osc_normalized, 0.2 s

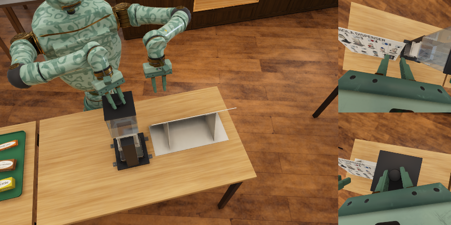R 540 11 1265, 50 8 -87, 16 -99 1, 31. L 524 201 1229, 32 -8 -94, -24 -97 0, 30. Base. Camera 1157 -98 2109, -48 26 -84, 47 88 1

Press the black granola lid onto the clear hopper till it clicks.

[0.002, -0.004, -0.023, 0.000, 0.000, 0.000, 0.63, 0.000, 0.000, 0.000, 0.000, 0.000, 0.000, 0.46, 0.000, 0.000, 0.000]
